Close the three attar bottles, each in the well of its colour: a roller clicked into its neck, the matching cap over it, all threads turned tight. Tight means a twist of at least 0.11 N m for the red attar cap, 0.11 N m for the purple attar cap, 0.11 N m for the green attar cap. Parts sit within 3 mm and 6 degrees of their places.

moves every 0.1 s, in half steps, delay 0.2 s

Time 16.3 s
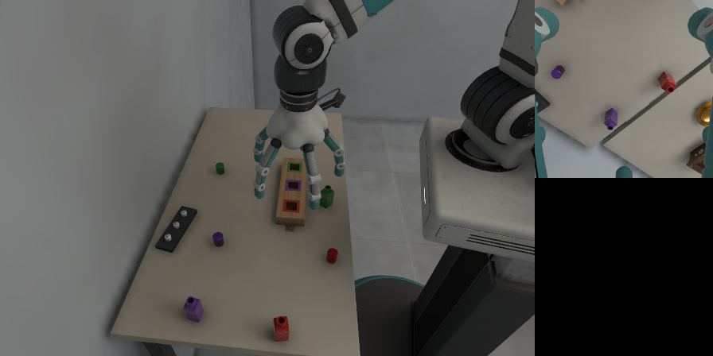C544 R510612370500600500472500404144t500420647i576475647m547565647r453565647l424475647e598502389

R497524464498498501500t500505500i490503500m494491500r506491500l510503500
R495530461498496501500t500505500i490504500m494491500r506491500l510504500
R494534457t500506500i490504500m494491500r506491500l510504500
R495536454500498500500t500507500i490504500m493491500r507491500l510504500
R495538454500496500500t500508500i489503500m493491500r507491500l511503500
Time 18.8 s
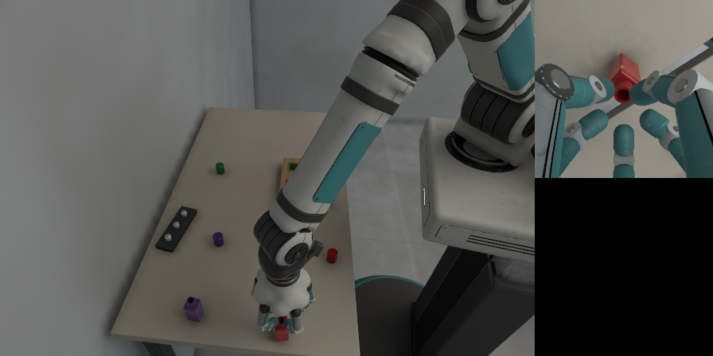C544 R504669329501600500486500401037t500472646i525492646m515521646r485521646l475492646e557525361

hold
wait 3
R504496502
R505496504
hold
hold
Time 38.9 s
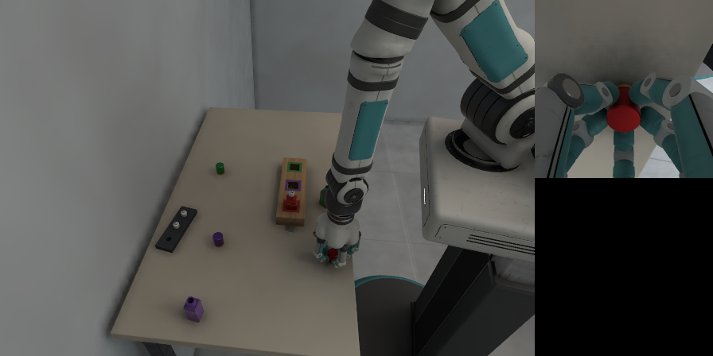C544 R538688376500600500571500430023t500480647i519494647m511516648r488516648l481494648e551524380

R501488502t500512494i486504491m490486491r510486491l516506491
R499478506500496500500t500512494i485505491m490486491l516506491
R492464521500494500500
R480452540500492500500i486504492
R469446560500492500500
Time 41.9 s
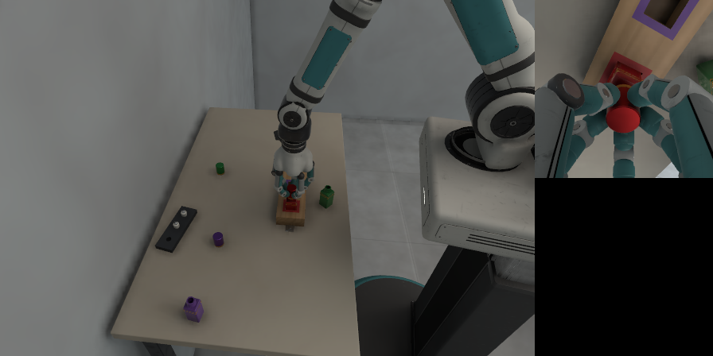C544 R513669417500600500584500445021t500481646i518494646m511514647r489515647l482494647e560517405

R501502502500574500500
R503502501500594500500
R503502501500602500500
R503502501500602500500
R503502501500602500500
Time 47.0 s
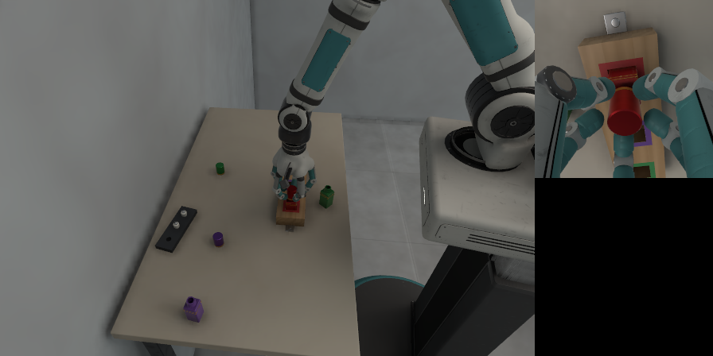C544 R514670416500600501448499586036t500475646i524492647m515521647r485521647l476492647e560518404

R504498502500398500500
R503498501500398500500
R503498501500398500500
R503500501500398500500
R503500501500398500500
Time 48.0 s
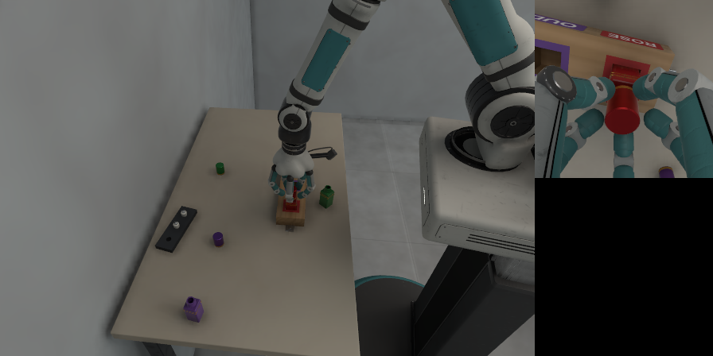C544 R513670416500600500433500426036t500475646i524492647m515521647r485521647l476492647e560518405

R503500501500398500500
R503498501500398500500
R503498501500398500500
R501498502498398501500
R504498502498410501500
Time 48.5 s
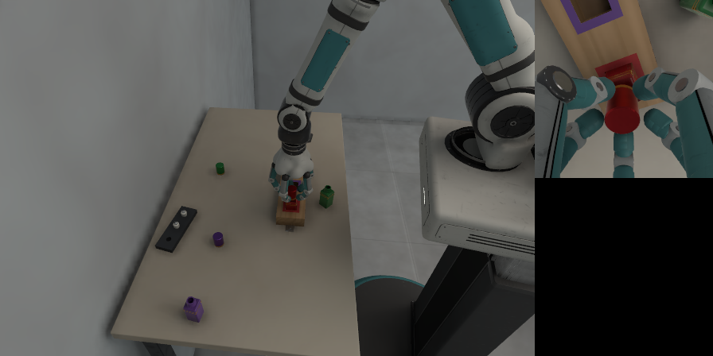C544 R514670416501600500533500406036t500475646i524492647m515521647r485521647l476492647e560518404

R504498502500430500500
R503498501500456500500
hold
R501500502
R501500502500500500500
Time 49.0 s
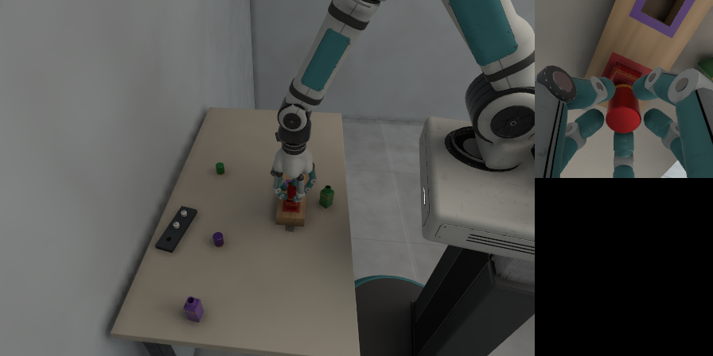C544 R514670416501600500584500445036t500475646i524492647m515521647r485521647l476492647e560518405

Ri499500500m499499500l501500500
Rt500503500i496501500m497496500r502497500l504501500
R503498501500496500500t500504500i495502500r503496500l505502500
Rt500504501i495502500m496495500r503496500l505502500
Rt500504501i494502500m496495500r503496500l506502500
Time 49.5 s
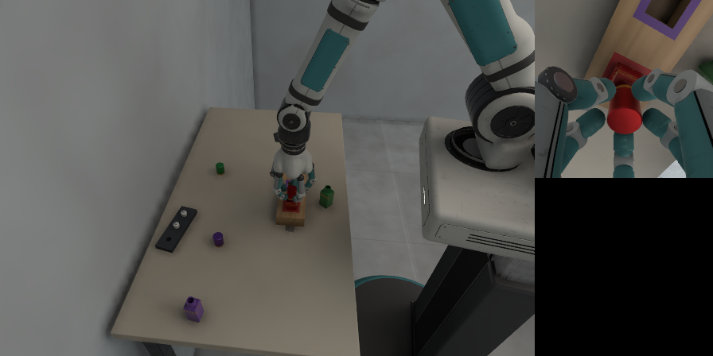C544 R513670416501600500585499447030t500477646i521493647m513518647r486519647l478493647e559518405

Rt500505500i494502500m496495500r503496500l506502500
Rt500501499i499500499m500499499r503496500l501500499
R503500501501514502500t500503499i496501498m497496498r501498499l504501498
R503500501501538502500t500507497i490503495m494491495r505494496l510503495
R503498501500564500500t500511495i484506492m490487492r508490493l515505492
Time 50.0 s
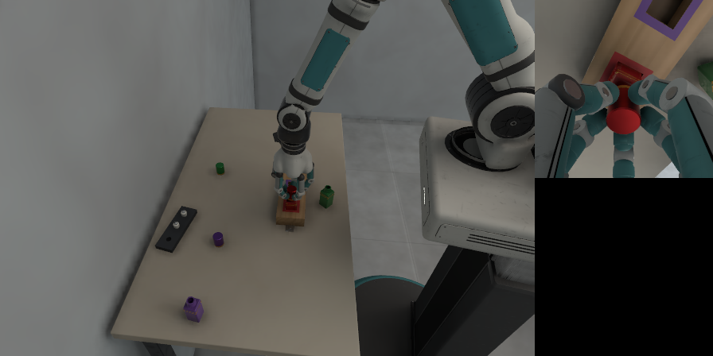C544 R514670416500600501582500443024t500479647i519494648m512516648r489515647l481494647e560518404

R501500502498586501500t500513493i482507490m488485489r509487491l518505490
R501500502498598501500
R503498501500602500500m489485490
R503498501500602500500l518503490
R503498501500602500500
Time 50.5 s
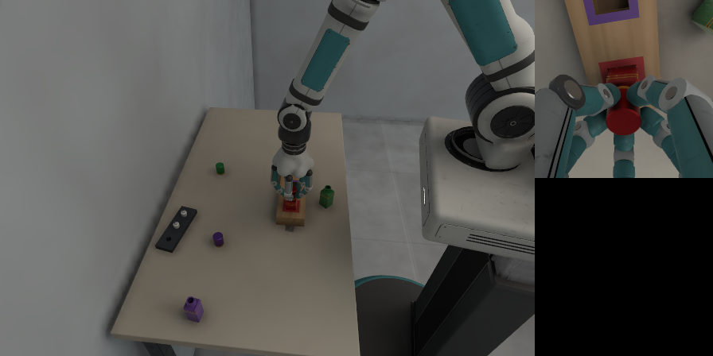C544 R514671416500600500516500401021t500481647i517494647m510515647r489515646l482495647e560518405

R503498501500602500500
R503498501500600500500
R503498501500600500500
R503498501500602500500
R501498502500602500500
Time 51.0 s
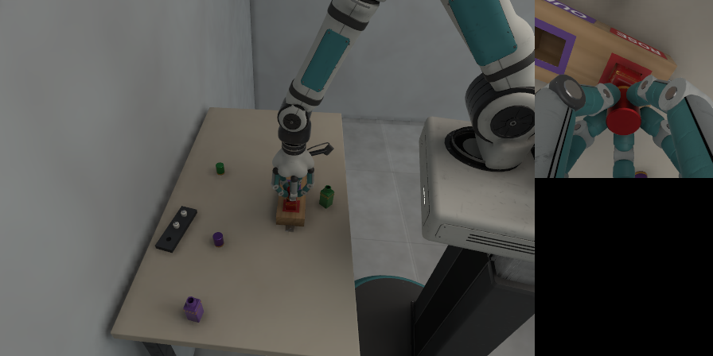C544 R514671416500600500428500431021t500481647i517494647m510515647r489515646l482495647e559518405

R501498502500602500500
R503498501500602500500
R503498501500602500500
R503498501501602502500
R503498501501602502500
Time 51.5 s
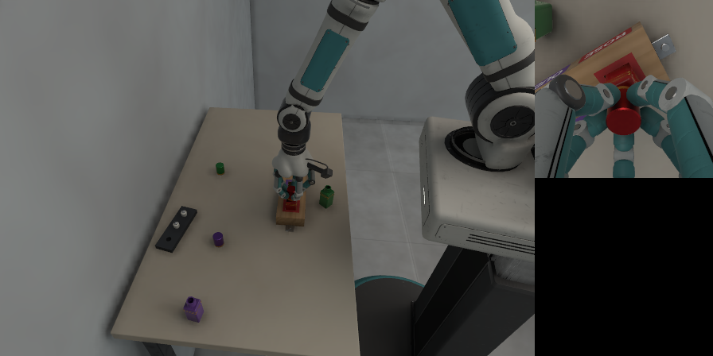C544 R514671416501600500402501522021t500481647i517494647m510515647r489515646l482495647e559518405

R503498501500600500500
R503500501498600501500i484508490m490485490l518502491
R503500501498602501500
R504498502500602500500
R501498502500602500500
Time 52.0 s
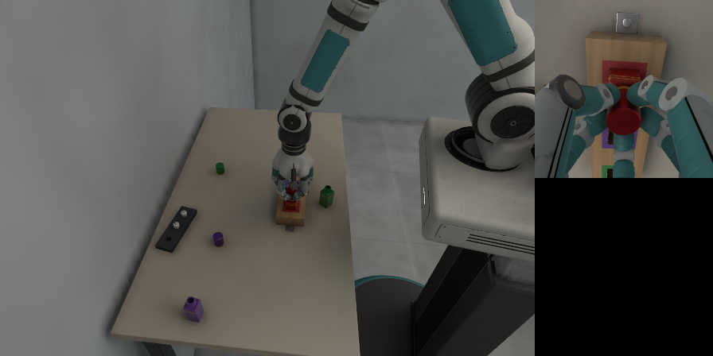C544 R514671416500600500463500593021t500481647i517494647m511515647r489515646l482494647e559518405

R503498501500602500500
R503498501500602500500
R503498501501602502500
R503498501501602502500
R503498501500600500500
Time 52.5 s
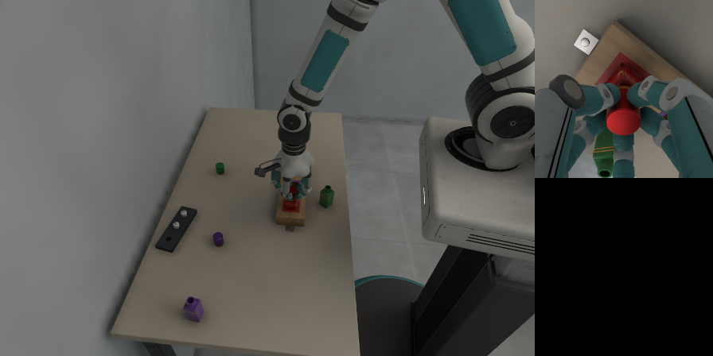C544 R514671416500600500557500582021t500481647i517495647m511515647r489515646l482494647e559518405

R501498502500594500500
R501498502500578500500
R503498501500556500500
R503498501500528500500
hold
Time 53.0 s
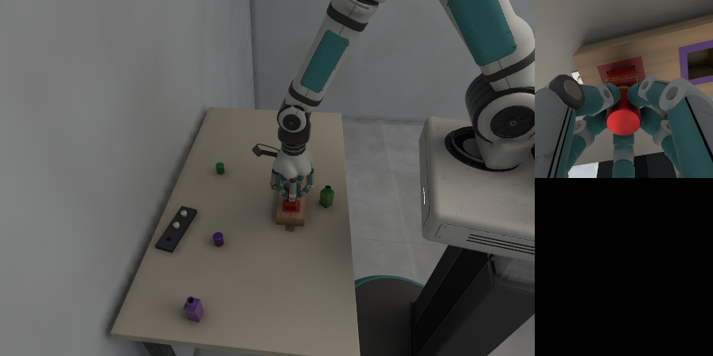C544 R514671417501600500598499522021t500481647i517495647m511515647r489515646l482494647e559518405

hold
R503498501500502500500t500508496i489504494m494490494r506492495l512502494
R503498501500504500500t500502499i497501499m498498499r501498499l503500499
Rt500499500i501500500m500501500r500501500l499500500
R503498501499498503500
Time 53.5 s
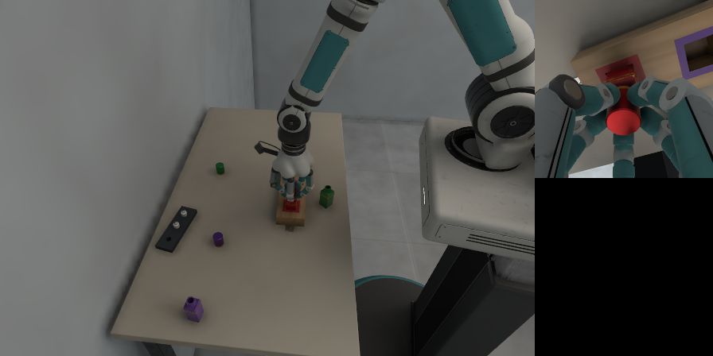C544 R514671416501600500599499513022t500481647i518494647m511516647r489515646l482494647e559518405

R503498501498478501500t500499500m500500499r499500500
R501498502500452500500i501500499m500500499r499500499l499499499
R501500502500426500500t500497499i503499499m502503499r498503499l497498499
R503498501500408500500t500494499i507498499m505506499r497506499l494498499
R503498501500400500500t500496500i505498500m504504500r497505500l495498500
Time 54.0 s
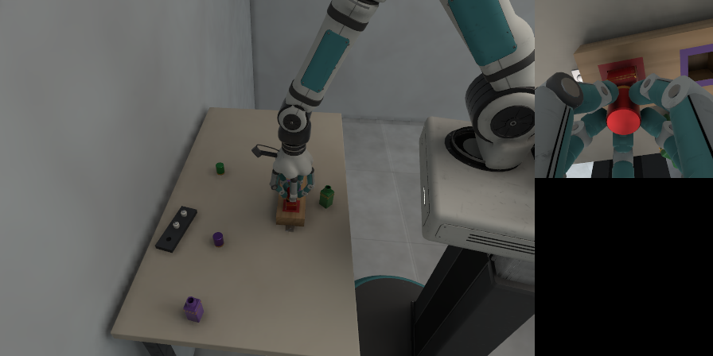C544 R513671416500600500592500538026t500479647i520494647m512517647r487516646l480494647e559518405

R503498501500398500500i503499500m502502500r499502501l497499500
R503498501500398500500
R501498502500398500500
R501500502500398500500l501500500
R503500501500398500500
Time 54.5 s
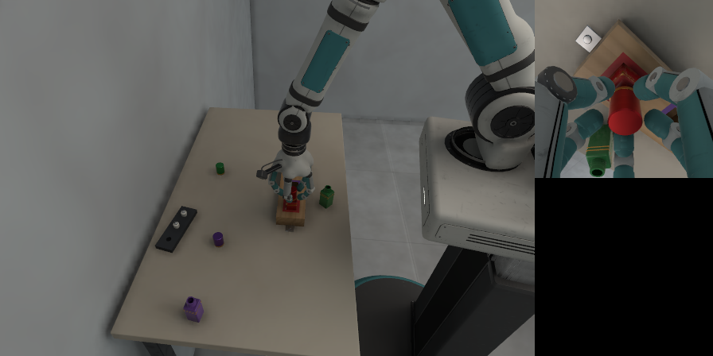C544 R513671416500600501512499599036t500474647i525492647m515521647r485521647l475492647e559518405

R504498502499398498500
R504498502499398498500
R503498501498398501500
R503498501498398501500
R501498502500400500500
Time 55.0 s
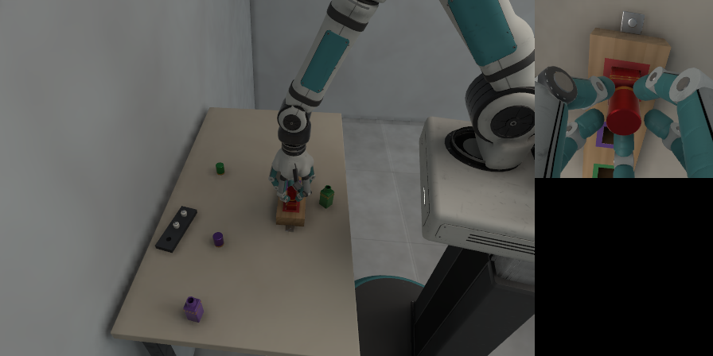C544 R514671416500600500424500565036t500474647i525492647m515521647r485521647l476492647e559518405

R501498502500400500500
R503498501500398500500
R503498501500398500500
R503498501500398500500
R503500501500398500500
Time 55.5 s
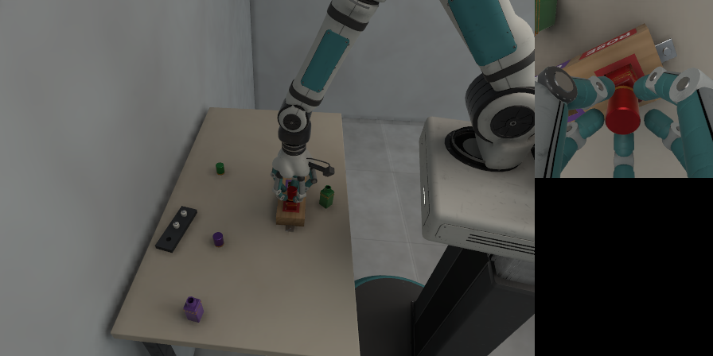C544 R514671416500600500404500474036t500474647i525492647m515521647r485521647l476492647e559518405

R503500501500398500500
R501498502500398500500
R501498502500398500500
R503498501500398500500
R503498501500398500500
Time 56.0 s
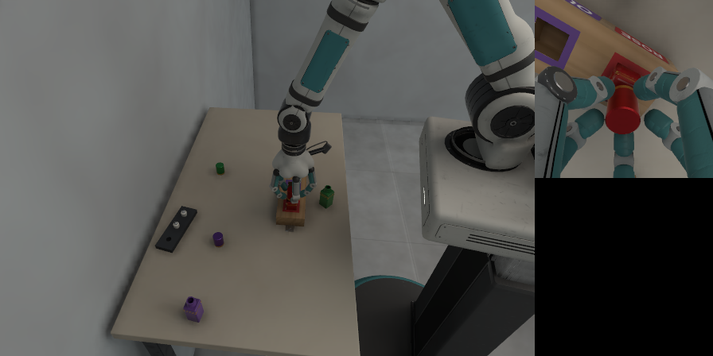C544 R513671416500600500468500405036t500474647i525492647m515521647r485521647l476492647e559518405

R503498501500400500500
R503498501500400500500
R504498502500398500500
R502498503500410500500
R501498502498430501500
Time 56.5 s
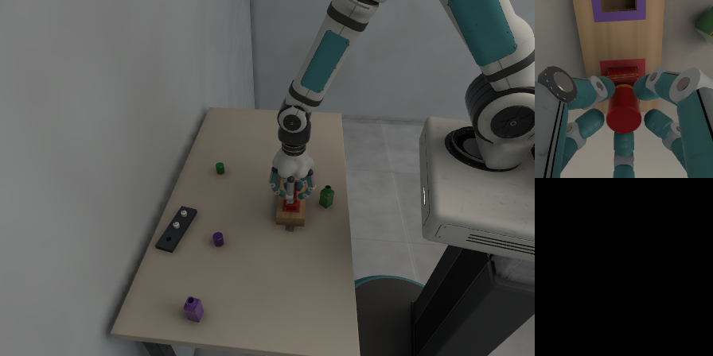C544 R514671416500600500553500415036t500474647i525492647m515521647r485521647l476492647e559518405

R503500501498456501500
R503500501500482500500
hold
hold
Rt500501500r500499500
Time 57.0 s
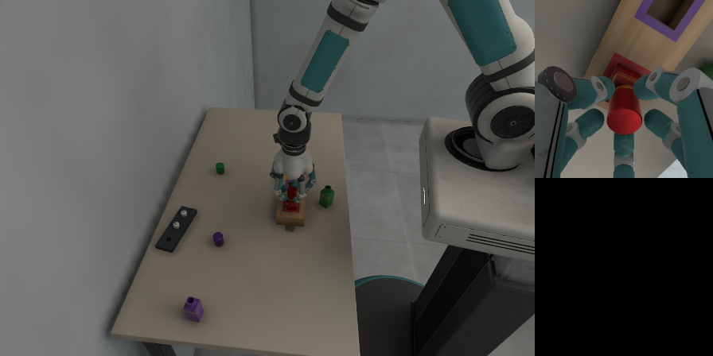C544 R513671416500600500585500447036t500474647i525492647m515521647r485521647l476492647e559518405

R503498501500498500500t500505500i496501500m498497500r502497500l503501500
R503498501500496500500t500506500i495501500m497496500r503496500l505502500
Rt500506500i495501500m497496500r503496500
Rt500506500i495501500m497496500r503495500l505502500
Rt500501500i495502500m497496500r503495500l505502500
R504498502500504500500t500500499i499500500m500499500r501499499l505502500
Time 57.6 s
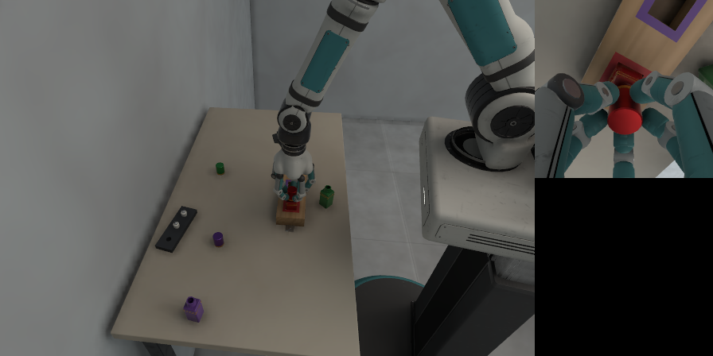C544 R513671416500600500586500449025t500481647i520493647m512517647r488516647l481494647e559518405

R504498502500524500500t500504498i496501498m498497498r503497498l503501498
R503500501500548500500t500510496i490503495m494493495r506492495l508502495
R501500502500572500500t500513494i485505491m491488492r509487492l513504492
R501498502500592500500t500513494i483506491m490486491r510485491l514504492
R503498501501600502500
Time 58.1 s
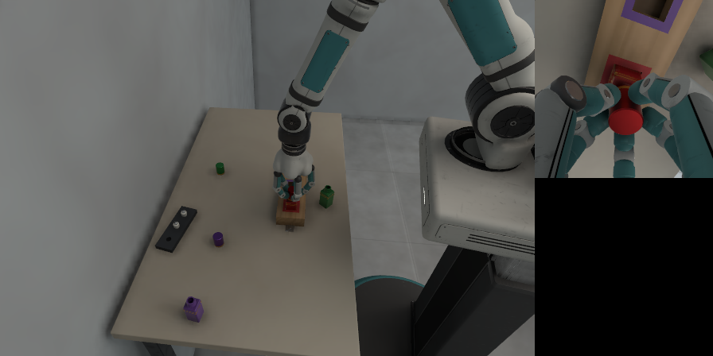C544 R514671416501600500570500428022t500482647i519494647m512516647r489516647l483495646e559518405

R503498501501602502500i484506491m490487491
R503498501500602500500
R503498501500602500500
R503498501500602500500
R503498501500600500500
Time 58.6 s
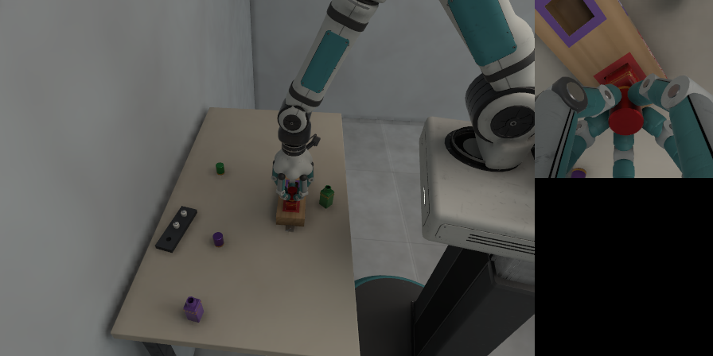C544 R514671416500600500472501404021t500483647i519494647m512516646r489515647l483495646e559518405

R501500502500600500500
R501500502501602502500
R503498501499602503500
R503498501498602501500
R503498501500602500500
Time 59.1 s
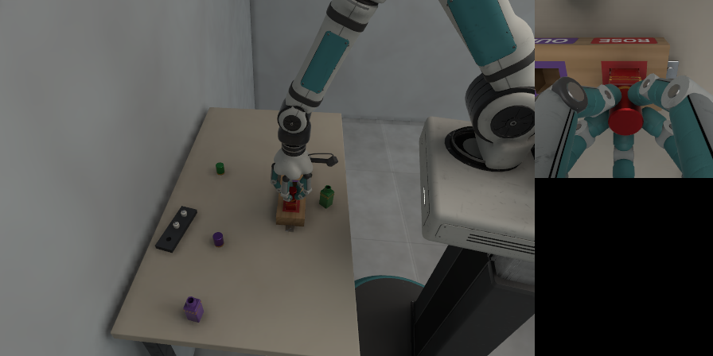C544 R514671416500600500405500469021t500483647i519494647m512516646r489515647l483495646e559518405

R503498501500602500500
R503498501500602500500
R501498502500602500500
R501498502500600500500
R503498501499600503500
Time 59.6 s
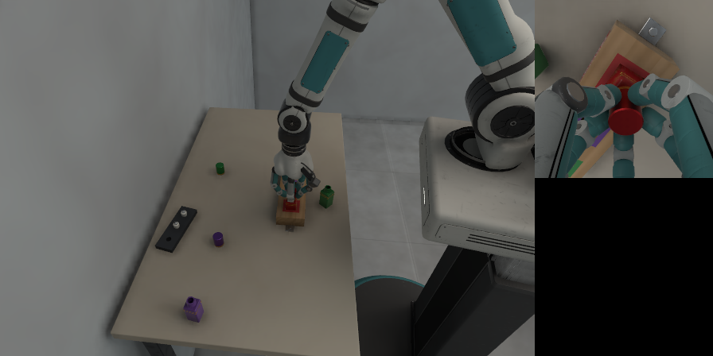C544 R514671416501600500422500562021t500483647i519494647m512516646r489515647l483495646e559518405

R503498501499602503500
R503498501500602500500
R501498502500602500500
R501500502500602500500m490488492r511487491l514502493
R503500501500602500500
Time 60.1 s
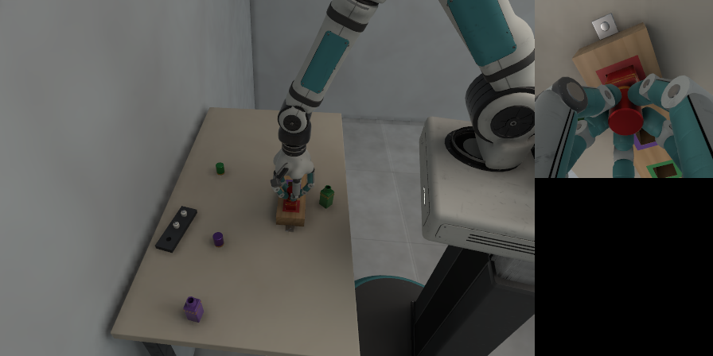C544 R514672416500600500497500600021t500483647i519494647m512516646r489515647l483495646e559518405

R503498501501602502500
R501498502501602502500
R501498502500602500500i485508491m487489492r508485491l513500493
R501498502500590500500i485510491m485490492r506484491l514498493
R504498502500570500500i488513492m483493492r503482491l515494493
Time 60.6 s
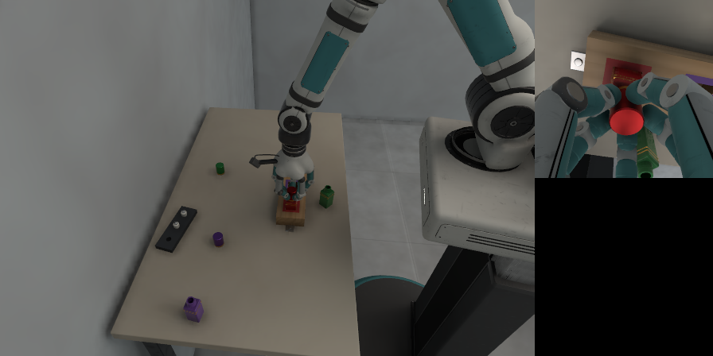C544 R514672416500600500581500558022t500483647i517491646m515514646r493517647l483498646e559518405

R504498502500546500500i490516492m481495492r501480491l516490493
Ri492518492m480495491r498479491l517491492
R506498501500506500500i493518493m480496492r497477491
R504498500
Rt501511494i493515493m483494492r499479491l517496492
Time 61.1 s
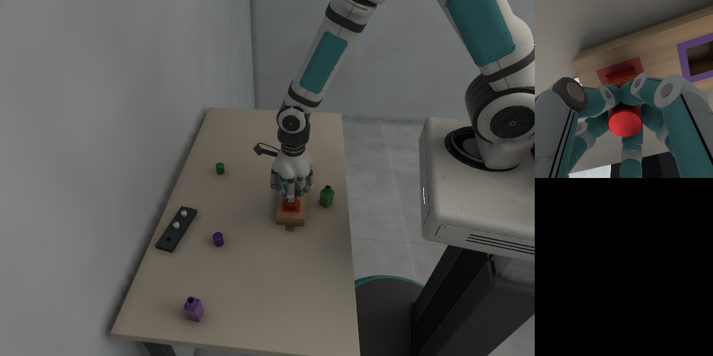C544 R513672417501600500598499517021t500483647i514489645m515512646r496519646l482496646e558518405

Rt500506498i496505498m493496497r502491497l508499497
R504498500500506500500t500499500i500501500m500499500r501500500l500501500
Ri501500500m500501500r499500500l499500500
Rr498500500
R503492501t500500499i501501499m499502499l500499499
R503484501t500499500i502501500m500502500r498501500l499498500
R500472500501498502500t500494499i506500500m502505499r495503499l495497499
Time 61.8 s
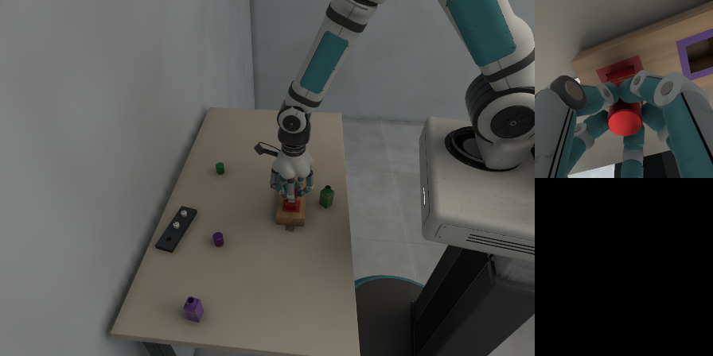C544 R514672416501600500599499515025t500481648i515487646m516513646r496521647l480497647e559518405

R498458497500492500500t500491499i511501500m503508500r491505499l492495499
R488460481500484500500i510502501m502508501r491502500l494496500
R471472461500480500500i506503501m500505501l497498501
R455484443500476500500r496499501
R444492429500476500500m499500500r498499500
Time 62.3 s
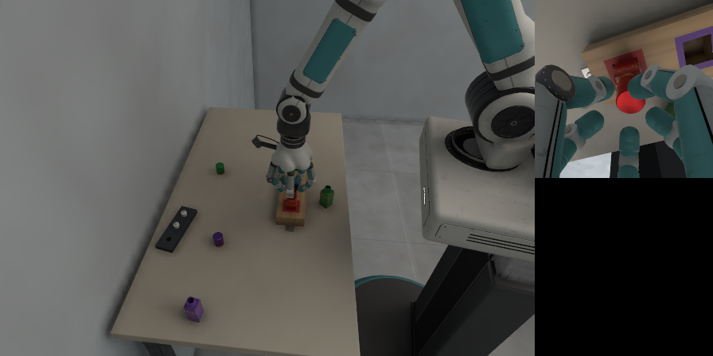C544 R511663413500600501597500523040t500472646i525489646m518522646r486524646l474492646e564514401

R441496421498476501500m499500500
R439498418498476501500
R440500419498476501500
R439502420498476501500
R439504420498476501500
